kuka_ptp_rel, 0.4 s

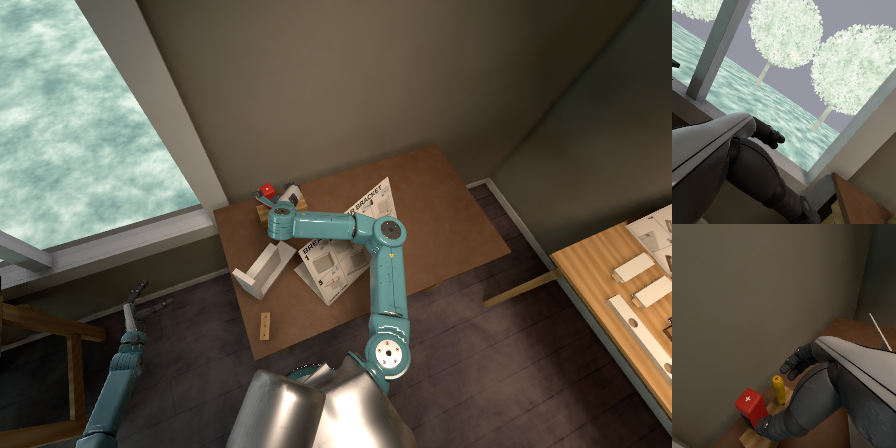R joints 90 50 -76 104 34 -98 149, 629 -327 1066, 71 12 -70, 8 -99 -9, 65, tips 15 7 124, 21 86 125, 4 87 125. L joints 63 36 -85 63 62 16 89, 669 146 862, 31 -91 -25, -95 -32 -1, 96, tips 15 9 124, 21 -102 126, 4 -103 125. Torso joints 284. Base. Camera 142 -86 1910, 31 -34 -89, -64 -77 7

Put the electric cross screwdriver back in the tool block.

END
